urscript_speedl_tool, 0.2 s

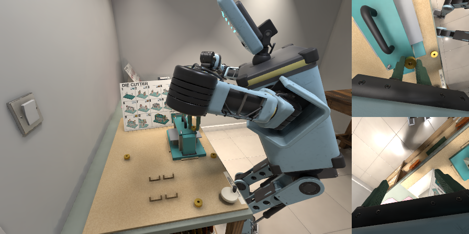R 182 318 1021, 0 100 0, -36 0 -93, 110. L 72 370 658, -1 100 0, 91 1 -42, 25. Base. Camera 1359, -1 43 90, 100 3 0

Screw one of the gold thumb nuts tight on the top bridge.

speedl(in_tool([0.000, 0.000, 0.000, 0.00, 0.00, 0.00]), a=5) # right
rq_move(0) # right
speedl(in_tool([0.000, 0.000, 0.003, 0.00, 0.00, 0.00]), a=5) # left
rq_move(224) # left
set_base([0.000, 0.000, 0.00])
